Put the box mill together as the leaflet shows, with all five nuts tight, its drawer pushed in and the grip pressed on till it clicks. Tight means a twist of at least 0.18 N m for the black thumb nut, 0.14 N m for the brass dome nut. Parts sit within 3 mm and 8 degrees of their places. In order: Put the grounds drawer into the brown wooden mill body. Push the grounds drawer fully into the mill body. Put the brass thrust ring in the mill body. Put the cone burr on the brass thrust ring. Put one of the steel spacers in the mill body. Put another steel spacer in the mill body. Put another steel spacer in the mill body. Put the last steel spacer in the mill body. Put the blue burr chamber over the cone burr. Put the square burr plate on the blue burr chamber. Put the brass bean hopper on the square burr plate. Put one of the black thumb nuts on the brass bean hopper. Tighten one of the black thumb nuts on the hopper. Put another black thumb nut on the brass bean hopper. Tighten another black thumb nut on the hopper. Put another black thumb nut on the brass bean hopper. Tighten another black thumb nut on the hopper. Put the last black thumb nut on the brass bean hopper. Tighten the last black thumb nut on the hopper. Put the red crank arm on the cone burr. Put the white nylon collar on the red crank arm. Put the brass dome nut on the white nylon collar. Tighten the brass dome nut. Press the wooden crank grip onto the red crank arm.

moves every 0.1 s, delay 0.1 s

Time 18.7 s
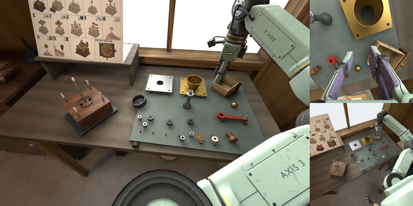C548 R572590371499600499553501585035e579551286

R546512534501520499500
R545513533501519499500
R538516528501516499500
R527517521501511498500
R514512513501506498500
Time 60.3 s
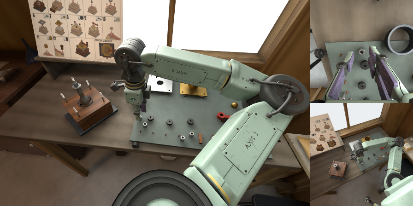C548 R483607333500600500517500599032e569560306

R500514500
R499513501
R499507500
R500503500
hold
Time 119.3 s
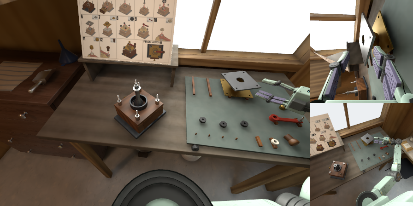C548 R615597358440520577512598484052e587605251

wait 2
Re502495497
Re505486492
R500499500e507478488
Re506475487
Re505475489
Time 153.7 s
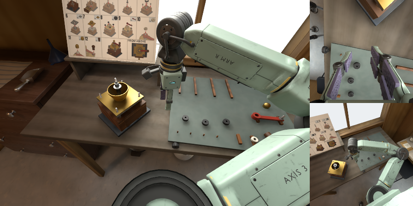C548 R515596335500600500483500598042e584553275

R541530495500478500500e513511463
R530528496500483499500e509512475
R516517497500490499500e506512487
R506506499e503505494
hold
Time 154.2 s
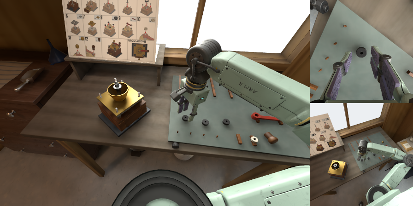C548 R531608333500600500454500589042e588559264

hold
R499506500
R499512501
R500514501
R500512500
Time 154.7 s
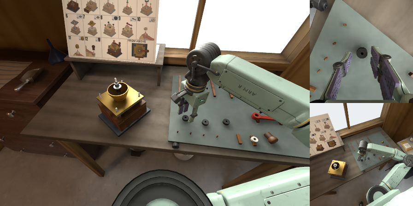C548 R531611333500600500454500589042e588560264

R500508499
hold
hold
hold
R500500501500500500460
R500500501500500500460
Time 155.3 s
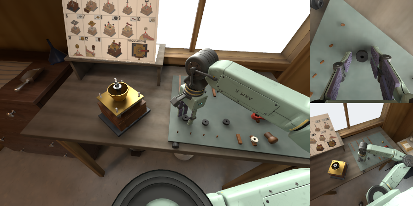C548 R531614333500600500454500589042e589561264

R500500500500500500460
hold
hold
hold
hold
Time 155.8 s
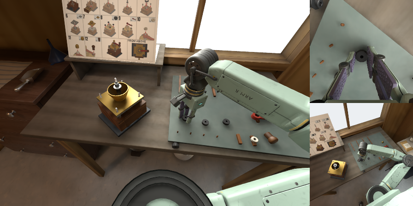C548 R531614333500600500454500589025e589561264

hold
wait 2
R487486499500492500500
R474472497500483500500
R463467495500477500500
R459469494500474500500
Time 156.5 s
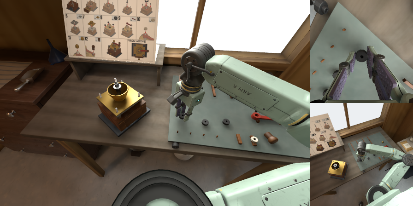C548 R524606332500600500441500581024e587557270

R455470493500472500500
R456471493499472500500
R455470493499471500500
R457471494499472501500
R456471494500472501500
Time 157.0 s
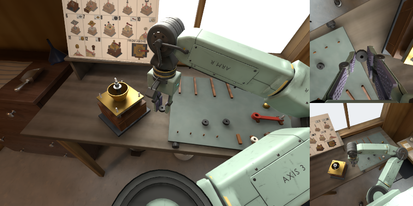C548 R501590329501600500409501542024e577549289

R455471495500473500500
R455471494500472500500e467482535
R456471494500472500500
R457472495500472501500
R457474498500473501500
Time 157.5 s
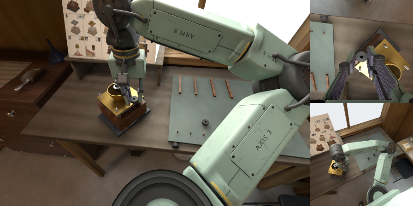C548 R478575326501600500400501492024e559541307

R457479504499472500500
R460487512500473500500
R463496523500473500500e461503526
R465502530501473501500
R470510531501477501500
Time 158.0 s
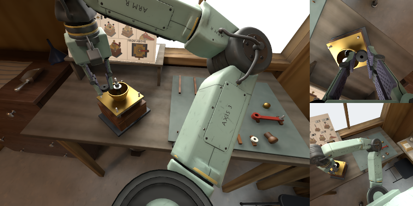C548 R457567332501600499417500445024e537540322

R477516527501481500500
R485522519501487500500
R491525510501493501500
R497523504e505503500
R500518502e508494495
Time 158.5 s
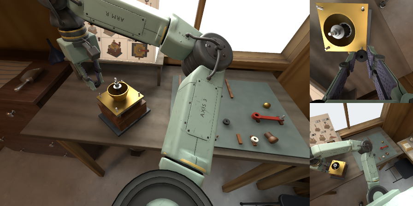C548 R447577342500600500434500425024e531547328

R501510501e506491494
Re502496497
hold
hold
R500502500
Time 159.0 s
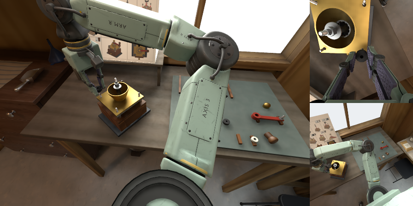C548 R447581342500600500434500425024e533545326

R500505500
R499508500
R499508500
R500507499
R500506500
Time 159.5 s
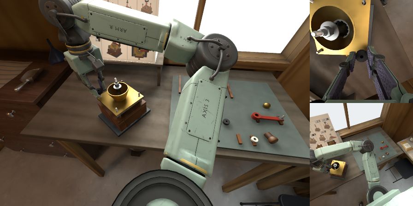C548 R447584342500600500434500425024e533546327

R500504500
hold
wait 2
R500502500
R500505500
R500507500
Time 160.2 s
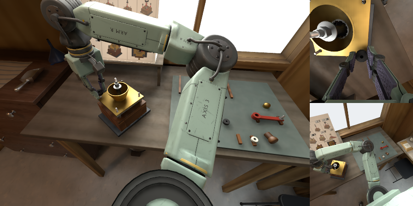C548 R447586342500600500433500425024e533547327

R501506500500504500500
R501504500500523500500
R501501500500543500500
R501501500500554500500
R501501500500556500500
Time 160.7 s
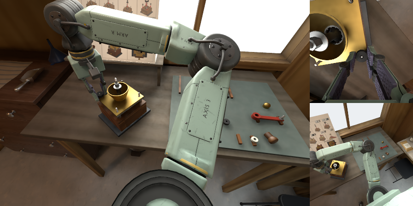C548 R447588342500600500409500458024e535543325

R501501500500557500500e502491495
R501501500500557500500e500502501
R501501500500556500500e500502501
R500501500500556500500e500500500
R500501500500557500500e500499499
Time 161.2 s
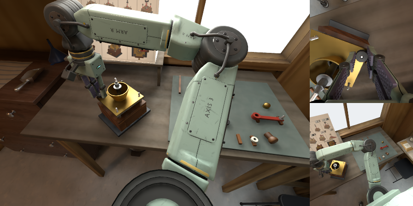C548 R447588342500600500417500556024e535540324

R500501500500557500500e500504502
R500501500500556500500e501500500
R500501501500557500500e500501501
R500501501500557500500e500500500
R500501501500556500500e500503501
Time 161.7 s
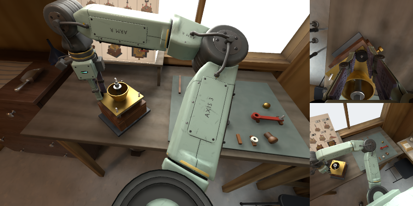C548 R447588342500600500506500600024e535541324

R500501501500556500500e501499499
R500501501500556500500e500500500
R500501501500557500500e501498499
R500501501500557500500e500500500
R501501501500557500500e500503501
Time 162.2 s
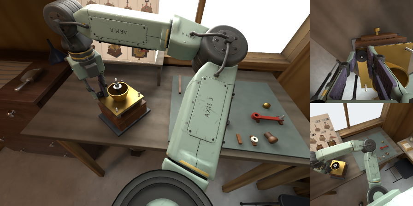C548 R447588342500600500588500548024e535540324

R501501501500557500500e500501500
R501501501500557500500e500500500
R501501501500556500500e500499500
R501501501500557500500e500504502
R501501501500557500500e501499499
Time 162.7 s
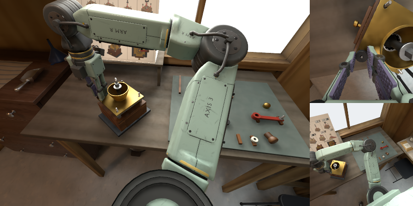C548 R447588342500600500586500449024e535541324

R501501501500556500500e501493496
R501501501500554500510e501496498
R501501501500534500500
R501501500500513500500
hold
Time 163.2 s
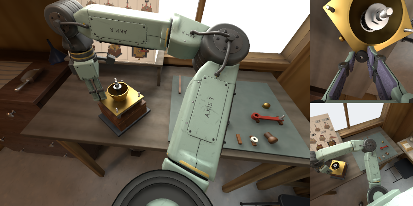C548 R447588342500600500523500403032e535539323

hold
hold
R498500499500478500500
R496500498500456500500e494519511
R496500498500445500500e494524513
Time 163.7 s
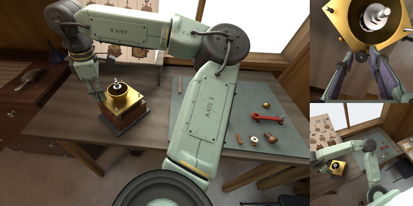C548 R447588342500600500542500409034e534543325

R499501499500445500500e495522511
R501500500500444500500
R502500501500444500500e500505502
R501500502500445500500e500498499
R501500502501446500500e500496498
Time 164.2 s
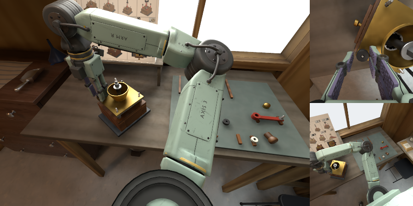C548 R446588342500600500599500487034e533549328

R499501502500445500500
R499500502500445500500e500499500
R499500501500444500500
R500500499501444500500e501495498
R500501498500445500500
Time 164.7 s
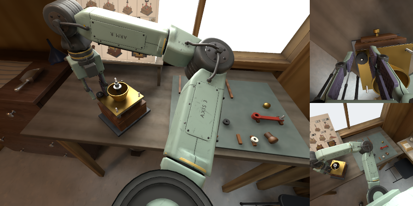C548 R446588342500600500564500577034e533549328

R501500499500445500500e501499499
R502500499500444500500e502500499
R504500500500445500500e504496497
R503500500500445500500e502500499
R501500501500445500500e501499499
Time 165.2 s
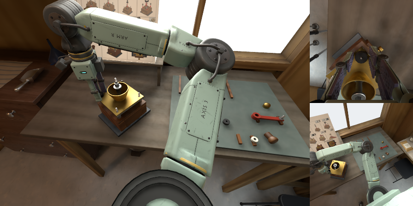C548 R447588342500600500470500595034e534549328

R500500500500445500500e500500500
R500499500500444500500e499503502
R500500500500444500500e499501501
R499500501500445500500e499500500
R500500500500444500500e500498499
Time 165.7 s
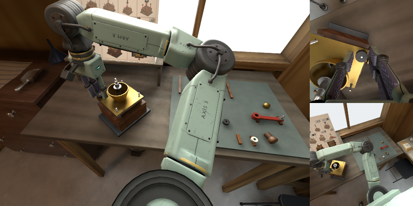C548 R447588342500600500403500525034e534549328

R500500500500444500500e499502501
R500500500500445500500e500499500
R499500500500445500500e498501501
R499500500500444500500
R500501500500449500465e499503501
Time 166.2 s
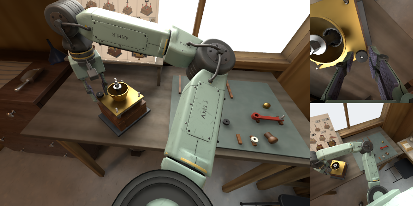C548 R447588342500600500427500432034e533551329

R500500500500467500500
Re501494498
hold
R500500500500500500500
hold
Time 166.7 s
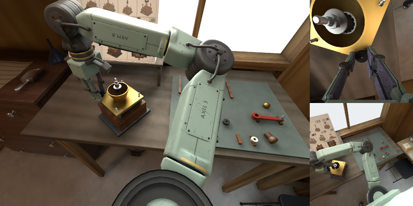C548 R447588342500600500459500409025e533550328

R500500500500504500500
R500500500500523500500
R500501500500543500500
R500501500500553500500
R500501500500556500500e502476488
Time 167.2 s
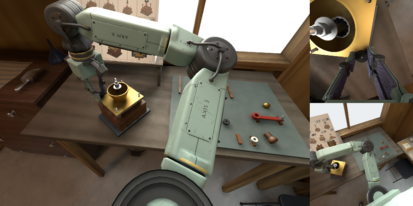C548 R447588342500600500426500433024e534545326

R500501500500556500500e501485492
R500501500500556500500e500494497
R500501500500556500500e499503502
R500501500500556500500e500499500
R500501501500556500500e499502501
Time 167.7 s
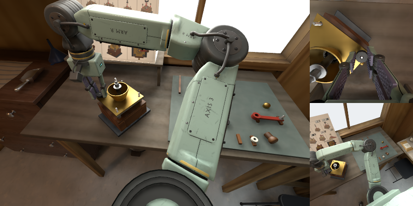C548 R447588342500600500404500528024e535541324

R500501501500555500500e499497499
R500501501500557500500e499501501
R500501501500556500500e499501501
R500501501500555500500e499504502
R500501501500556500500e499499500
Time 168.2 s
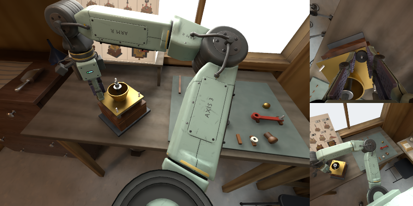C548 R447588342500600500473500596024e535541324

R500501501500556500500e499500500
R500501501500556500500e499503502
R500501501500556500500e499502501
R500501501500556500500e499501501
R500501501500557500500e500499499
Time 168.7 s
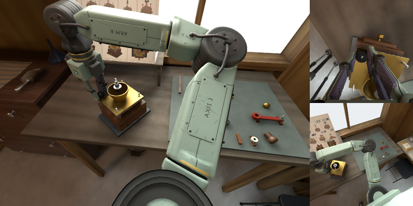C548 R447588342500600500567500574024e534541324

R500501501500556500500e500500500
R500501501500555500500e500499500
R500501501500557500500e500504502
R500501501500556500500e500500500
R500501501500556500500e500502501
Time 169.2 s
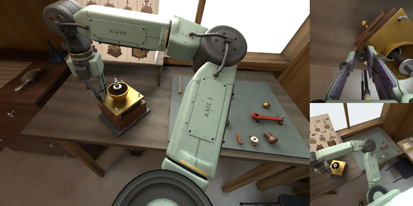C548 R447588342500600500598500481024e534541324

R500501500500556500500e501497498
R500501500500556500500e501501500
R500501500500555500500e501497498
R500501500500551500510
R500501500500534500500
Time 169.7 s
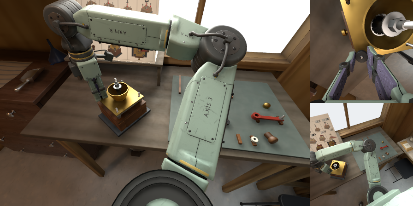C548 R447588342500600500528500404026e534538323

R500500500500513500500
hold
hold
R500500500
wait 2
R498500499500477500500
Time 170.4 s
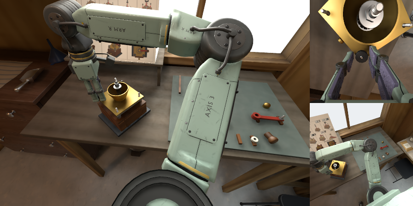C548 R447588342500600500517500401034e534537322

R496500498500455500500e497520512
R497500498500445500500e497526514
R500500498500444500500
R502500499500445500500
R502500501500445500500
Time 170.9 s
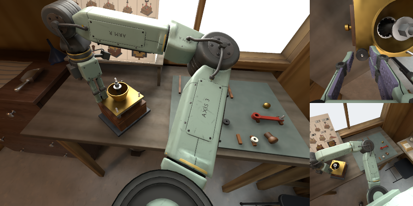C548 R446588341500600500584500445034e533548327

R501501502500444500500e500506502
R500501503500445500500e500500500
R499500502500444500500e500496499
R499500502500443500500e499501501
R499500501500444500500e500497499
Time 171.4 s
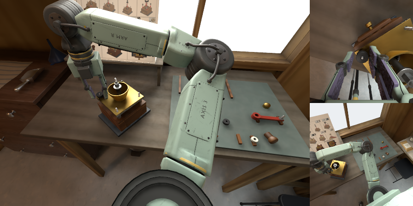C548 R446589342500600500591500542034e533549328

R499500499500444500500
R500499499500443500500e500498499
R501500499500443500500
R503500499500444500500e504496497
R503500499500444500500e504500499
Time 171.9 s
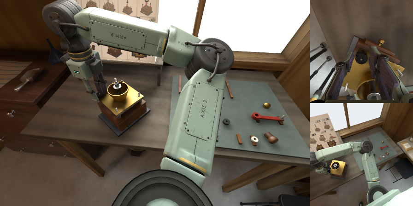C548 R446588342500600500512500599034e533549328

R503499500500445500500e503495497
R501500501500443500500
R500500501500445500500e500501500
R500500500500444500500e500500500
R500500500500444500500e500496499
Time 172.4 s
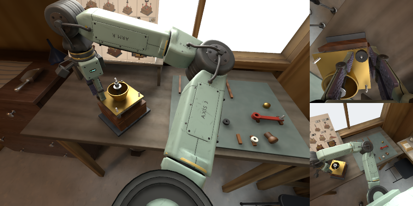C548 R447588342500600500423500563034e534549328

R500500500500444500500e500500500
R500500501500444500500e500498499
R500500500500443500500e499500500
R500500501500444500500e499503502
R499500500500444500500e499501501
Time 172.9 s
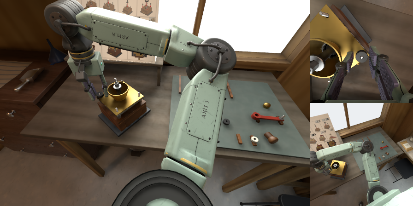C548 R447588342500600500406500467034e534550328

R499500500500445500500
R500500499500448500466e497510504
R500500500500467500500
hold
hold
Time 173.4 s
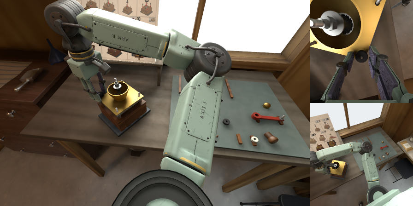C548 R447588342500600500458500409027e533552329

R499500500500500500500
hold
R500500500500504500500
R500500500500523500500
R500500500500543500500
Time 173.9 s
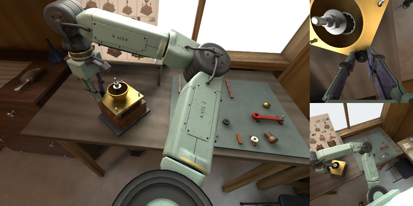C548 R447588342500600500453500412024e533551329

R500500500500554500500
R500500500500556500500
R500500500500556500500
R500500500500556500500
R500500500500556500500e501491496
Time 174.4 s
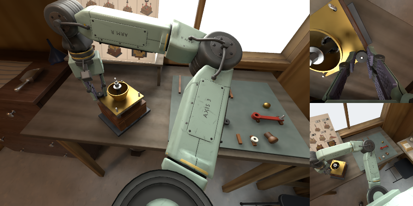C548 R447588342500600500401500489024e535541324

R500500500500556500500e500497499
R500500500500557500500e500500500
R500500500500557500500e500503501
R500500501500556500500e501501500
R500500500500556500500e500500500
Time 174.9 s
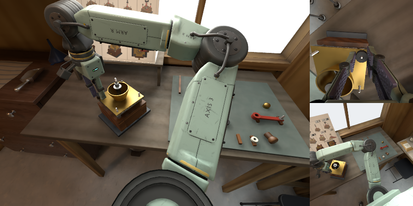C548 R447588342500600500438500578024e535541324

R500500500500556500500e500498499
R500500500500556499500e499499500
R500500500500556499500e499499500
R500500500500555500500e500504502
R501500500500556500500e501499499
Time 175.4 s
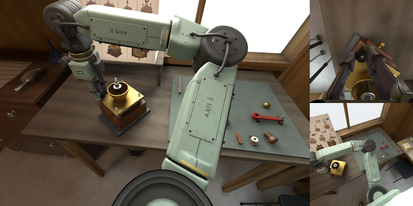C548 R447588342500600500534500594024e535541324

R501501500500556500500e500500500
R500501500500557500500e500496498
R500501500500557500500e500501501
R500501500500557500500e500500500
R500501500500556500500e500504502
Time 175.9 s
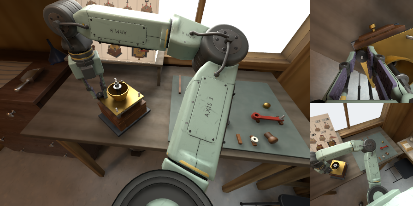C548 R447588342500600500598500521024e535541324

R500501500499556500500e500500500
R500501500499557500500e500500500
R500501500500556500500e500498499
R500501500500556500500e500501500
R500501500500555500500e500494497
